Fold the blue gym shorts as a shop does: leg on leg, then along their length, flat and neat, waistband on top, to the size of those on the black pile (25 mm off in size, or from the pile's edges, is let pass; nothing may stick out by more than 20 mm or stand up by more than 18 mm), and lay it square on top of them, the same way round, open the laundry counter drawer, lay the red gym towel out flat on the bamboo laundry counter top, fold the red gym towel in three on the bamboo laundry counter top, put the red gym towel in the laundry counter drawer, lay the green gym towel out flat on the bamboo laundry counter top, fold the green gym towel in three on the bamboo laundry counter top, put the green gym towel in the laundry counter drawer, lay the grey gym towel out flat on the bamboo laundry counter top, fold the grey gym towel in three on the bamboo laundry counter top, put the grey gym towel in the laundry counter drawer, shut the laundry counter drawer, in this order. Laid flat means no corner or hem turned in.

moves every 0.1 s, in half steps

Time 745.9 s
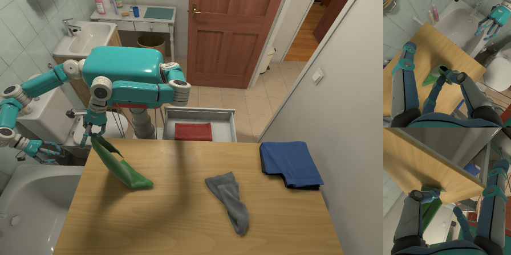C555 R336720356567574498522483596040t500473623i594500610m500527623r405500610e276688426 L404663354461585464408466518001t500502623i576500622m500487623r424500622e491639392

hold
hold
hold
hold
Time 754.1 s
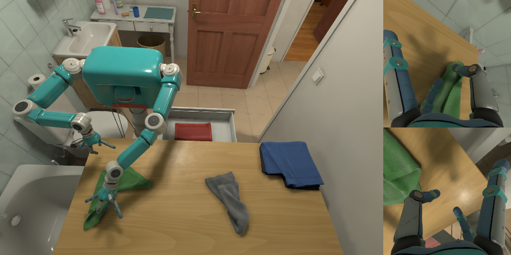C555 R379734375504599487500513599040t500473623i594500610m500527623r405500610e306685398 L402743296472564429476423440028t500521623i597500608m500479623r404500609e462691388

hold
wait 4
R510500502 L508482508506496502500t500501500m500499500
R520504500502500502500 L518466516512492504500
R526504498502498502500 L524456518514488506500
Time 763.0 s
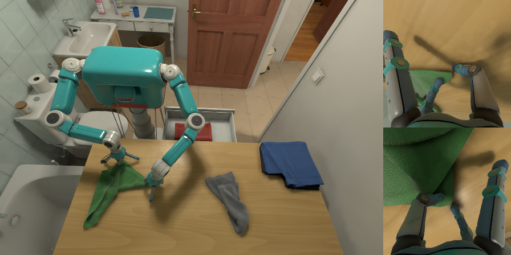C555 R409756367501600491489509599020t500485623i594500611m500518623r406500611e339695392 L455754333469595500595531501030t500522623i596500608m500479623r404500609e511697394

Rt500505500m500496500
R500504502t500505500m500496500
Rt500505500m500496500
Rt500499500m500496500
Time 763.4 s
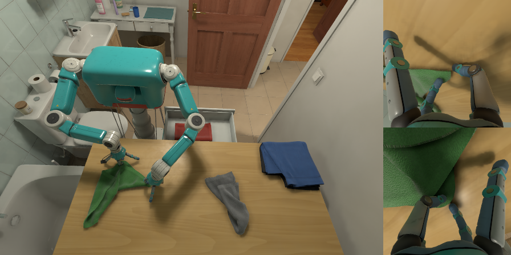C555 R409756366501600491489509599011t500489623i594500611m500514623r406500611e339695392 L455754333469595500595531501030t500522623i596500608m500479623r404500609e511697394

R498506504t500499500m500496500
Rt500498500m500496500
Rm500496500
Rm500496500
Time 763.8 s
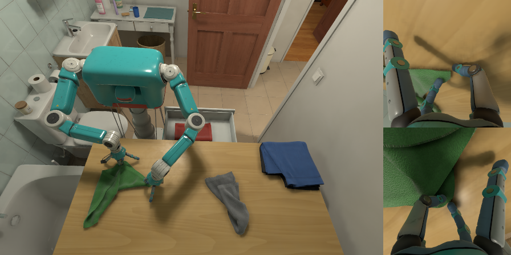C555 R409756367501600491489509599008t500488623i594500611m500509623r406500611e338696392 L455754333469595500595531501030t500522623i596500608m500479623r404500609e511697394

Rm500496500
Rm500495500
Rm500495500
Rm500494502
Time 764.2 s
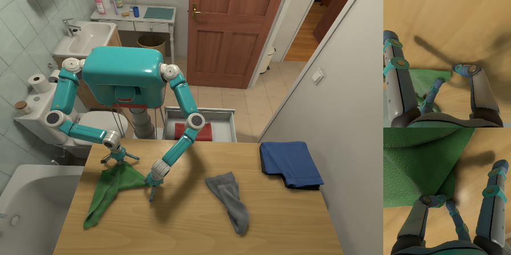C555 R409756367501600491489509599004t500488623i594500611m500505623r406500611e338696392 L455754333469595500595531501030t500522623i596500608m500479623r404500609e511697394

Rm500494502
Rm500494501
R500506500t500509496i501500499m500488491r499500499
Rt500518490i499500501m500477481r501500501
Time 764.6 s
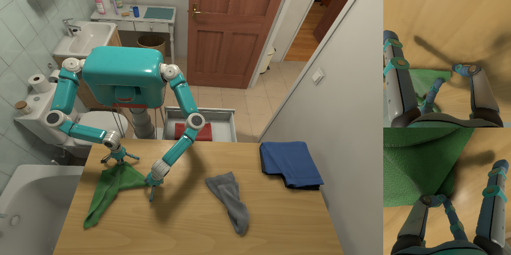C555 R409756367501600491489509599000t500489623i593500611m500497623r406500611e338696392 L455754333469595500595531501030t500522623i596500608m500479623r404500609e511697394

Rt500523485i496500503m500471472r504500503
R498502504i495500504m500473475r505500504
Ri494500504r506500504
R500504504i495500504r505500504
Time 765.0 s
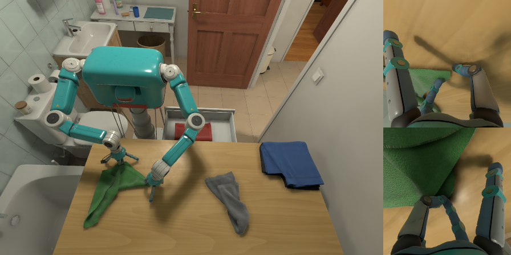C555 R409756367501600491489509599000t500490622i588500615m500497622r412500615e338696392 L455754333469595500595531501030t500522623i596500608m500479623r404500609e511697394

Ri495500503r505500504
R500506504i495500503r505500503
Ri497500502r502500501
R500504504i496500502r501500501
Rr503500501
Rr503500502
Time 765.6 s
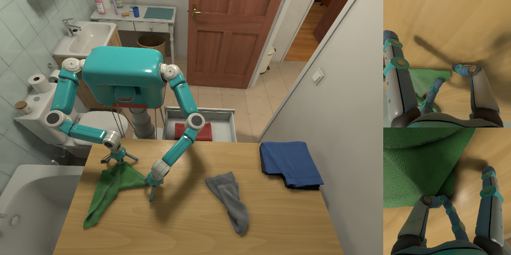C555 R409756367501600491489509599000t500490622i580500620m500497622r418500619e339696392 L455754333469595500595531501030t500522623i596500608m500479623r404500609e511697394

Ri497500501r502500501
Ri497500502r502500501
Ri496500502r501500500
R500506504r501500501
Ri499500500r502500501
Ri499500500r502500501
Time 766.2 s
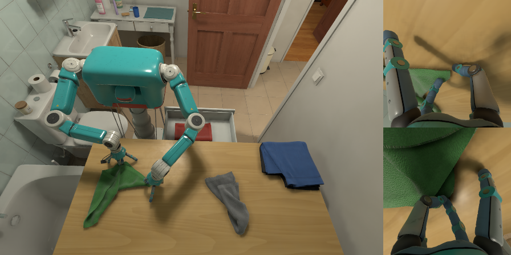C555 R409756367501600491489509599000t500490622i576500622m500497622r421500621e339696392 L455754333469595500595531501030t500522623i596500608m500479623r404500609e511697394

R500504504r499500499
Rr500500499
Rr501500500
hold
Rr503500501
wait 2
Lt500494500m500505500
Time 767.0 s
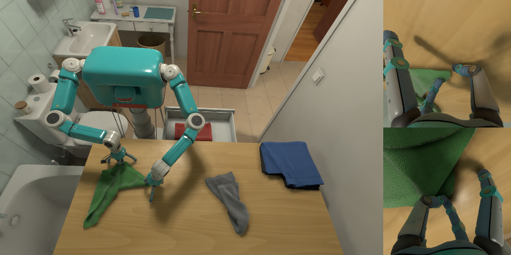C555 R409756367501600491489509599000t500490622i576500622m500497622r424500621e339696392 L455754333469595500595531501030t500522623i596500608m500479623r404500609e511697394

hold
Lt500494500m500506500
Lt500494500m500506500
Lt500494500m500506500
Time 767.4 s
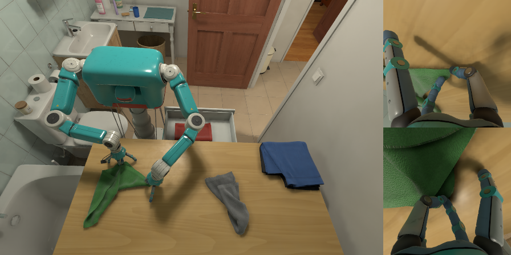C555 R409756367501600491489509599000t500490622i576500622m500497622r425500622e339696392 L455754333469595500595531501016t500514624i596500608m500485624r404500609e511697394

Lt500494500m500506500
Lt500494499m500506499
Lt500494499m500506499
Lt500495500m500506500
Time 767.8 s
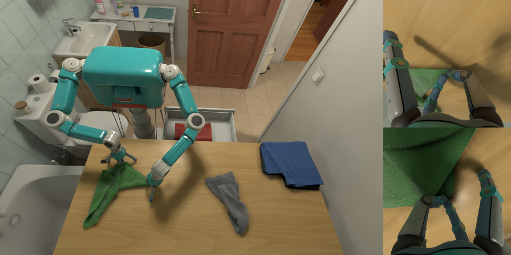C555 R409756367501600491489509599000t500490622i576500622m500497622r425500622e339696392 L455754333469595500595531501002t500507623i596500608m500491623r404500609e511697394

Lt500496500m500505500
Lt500496500m500505500
Lt500495500m500507502
Lt500494500m500508501
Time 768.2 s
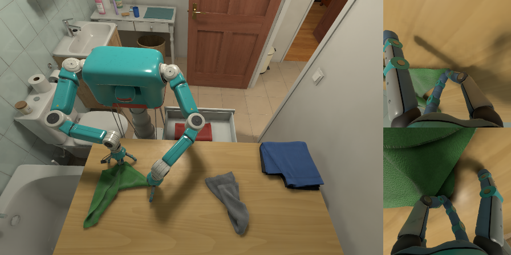C555 R409756367501600491489509599000t500490622i576500622m500497622r425500622e339696392 L455754333469595500595531501000t500504625i596500608m500494627r404500609e511697394

Lt500496498m500510497
Lt500487492i498500502m500522489r501500501
Lt500479485i496500504m500534478r504500503
Lt500474481i493500505m500540469r506500505
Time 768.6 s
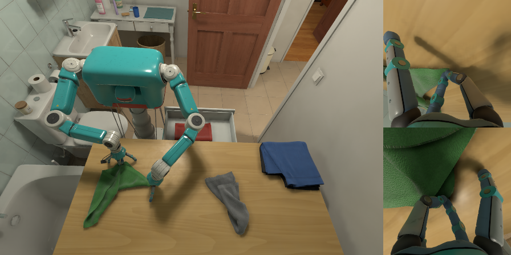C555 R409756367501600491489509599000t500490622i576500622m500497622r425500622e339696392 L455754333469595500595531501000t500503624i594500611m500496627r406500611e511697394

Li494500505
Li495500504m500540469r505500504
Li494500504r505500504
Lr506500504
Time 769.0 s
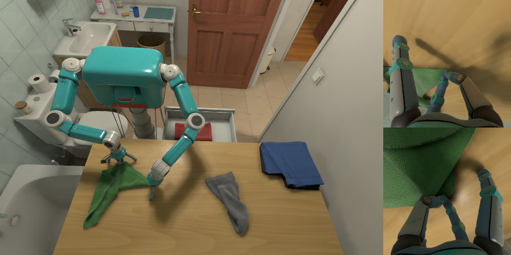C555 R409756367501600491489509599000t500490622i576500622m500497622r425500622e339696392 L455754333469595500595531501000t500502624i587500616m500496627r412500615e511697394

Li496500503
Li495500503
Li495500503r504500502
Li498500501r504500502
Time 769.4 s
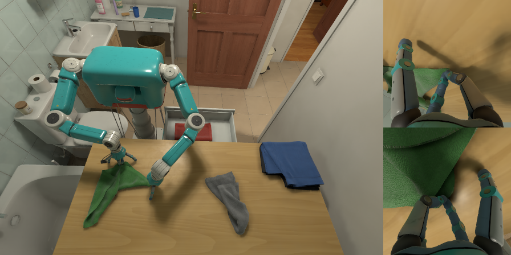C555 R409756367501600491489509599000t500490622i576500622m500497622r425500622e339696392 L455754333469595500595531501000t500502624i581500620m500496627r418500619e511697394

Li498500501r505500502
Li498500501r505500502
Lr505500502
Li498500501
Li498500501
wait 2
R500502504 L500494502t500476482
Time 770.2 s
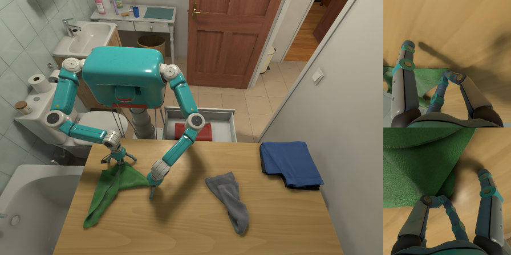C555 R409756367501600491489509599000t500490622i576500622m500497622r425500622e339696392 L455754333469595500595531501000t500502624i578500621m500496627r424500621e511697394

R498498502 L500492502t500484488i503500498m500530479r496500498
R500494502 L502488500t500504496i510500494m500507492r490500494
R500490502 L502486500t500519500i514500491m500483497r485500491
R500486502 L502486502t500520500i515500490m500476499r487500492
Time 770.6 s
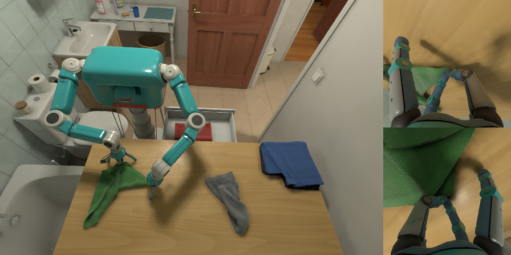C555 R409755367501600491489509599000t500490622i576500622m500497622r425500622e339695392 L455752333469595500595531501005t500512623i588500615m500494623r414500616e512696394

R500484500 L500486502i509500493m500480499r490500494
R500486500 L500486502i506500495r494500496
R500486500 L502488502r495500496
R500488500 L502488502
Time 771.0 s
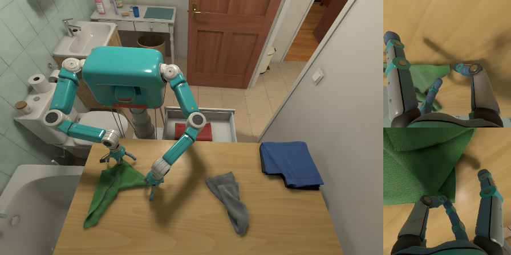C555 R409752366501600491489509599000t500490622i576500622m500497622r425500622e338694391 L456750333469595500595531501033t500524623i595500609m500477623r406500610e513695394

R500490502m500475474 L500490502m500499500
R498492502m500476474 L500494502r498500498
hold
Rt500516489i497500501m500478479r503500501
Rt500509494i494500502m500487489r506500502
